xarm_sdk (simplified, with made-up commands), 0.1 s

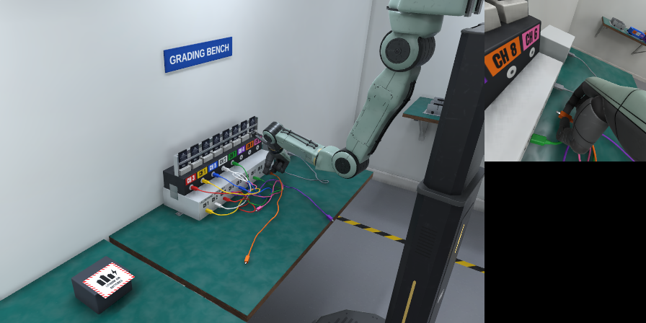R 602 -103 38, 21 20 -96, -2 -98 -21, 0, tips 22 40 128, 25 65 131, 8 54 75, -14 51 67. Base. Camera -300 1133 860, 58 -68 -45, -75 -66 2
arm.set_servo_cartesian([602.0, -103.4, 38.0, -167.7, -11.5, -3.6])
arm.set_gripper_position(3)
arm.move_thumb(22.3, 40.4, 128.5)
arm.move_index(24.7, 65.4, 130.9)
arm.move_middle(8.4, 54.4, 75.0)
arm.move_ring(-14.2, 51.4, 67.2)
base.move(0.0, 0.0, 0.0)

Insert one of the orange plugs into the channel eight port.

arm.set_servo_cartesian([601.5, -103.3, 38.3, -167.7, -11.6, -3.5])
arm.set_gripper_position(0)
arm.move_thumb(24.8, 47.9, 125.0)
arm.move_index(26.2, 58.4, 127.4)
arm.move_middle(8.4, 53.9, 75.2)
arm.move_ring(-13.7, 51.0, 67.2)
